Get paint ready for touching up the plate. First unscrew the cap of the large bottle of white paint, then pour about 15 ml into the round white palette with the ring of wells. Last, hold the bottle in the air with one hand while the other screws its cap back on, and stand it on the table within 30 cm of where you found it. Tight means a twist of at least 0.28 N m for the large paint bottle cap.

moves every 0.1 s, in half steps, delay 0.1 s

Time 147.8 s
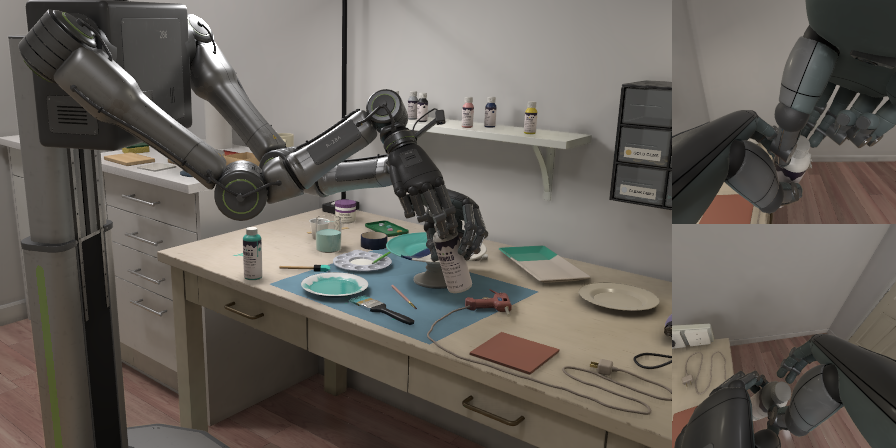C516 R552597585534594505516500401044t518525648i528587649m508587649r488548578l474546571e452585605 L558611586492574434414529543040t519478649i527421649m506420649r488449566l474450560e470589681

R493496502479444496500
R493496502484458496500 Lt502450482i498522493
R496498501491476497500
hold
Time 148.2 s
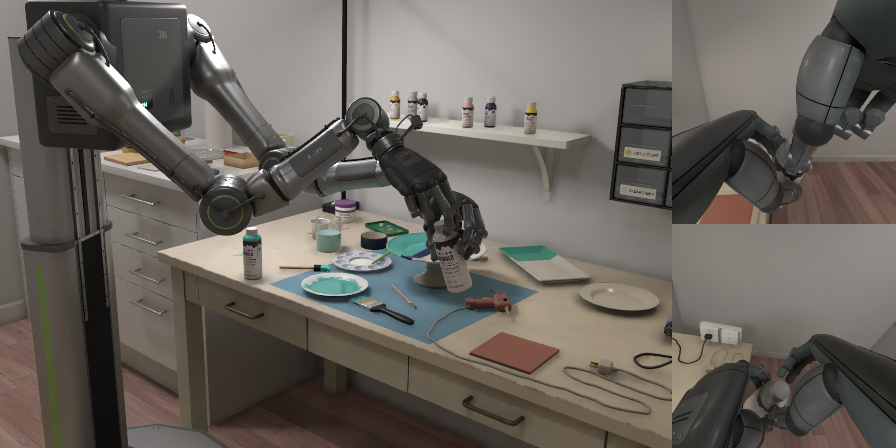C516 R551597586534594504547487413044t518525648i528587649m508587649r488548578l474546571e445593605 L558611586492574434414529543040t518478649i529421649m507419650r488449566l474450560e470589681

hold
hold
Rt500502500i500498500m500498500
Rt500505500i500494500m500495500
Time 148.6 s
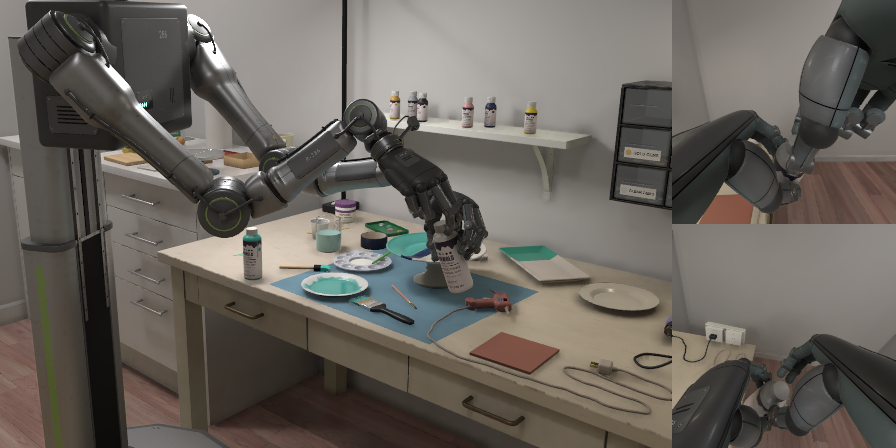C516 R551597586534594505548487413044t518525648i528586649m508587649r488548578l474546571e444593605 L558611586492574434414529543040t518478649i529422649m507419650r488449566l474450560e470589681

Rm500495500
Rt500504500i500494500m500495500
R497498500t500504500i500494500m500495500
Rt500504500i500494500m500495500
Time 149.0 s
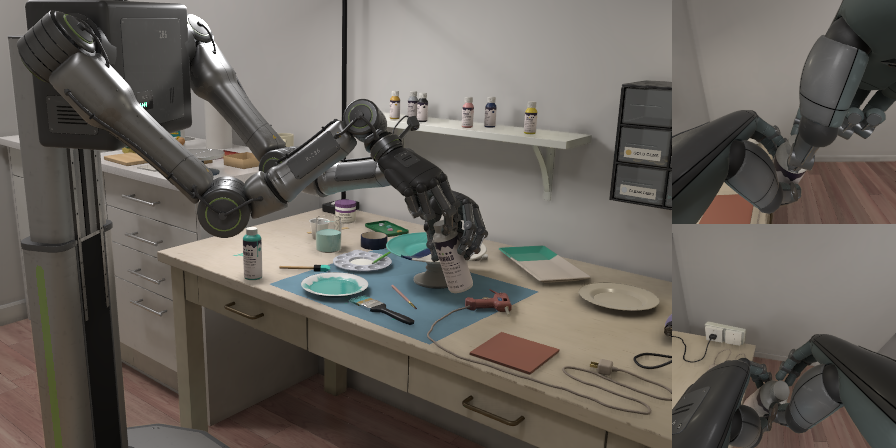C516 R551597586534594505548487413031t518531648i528579649m508580649r488548578l474546571e444593605 L558611586492574434414529543040t518478649i529422649m507419650r488449566l474450560e470589681

Rt500504500i500494500m500495500
Rt500504500i500499500m500495500
Rt500499500m500495500
Rm500495500
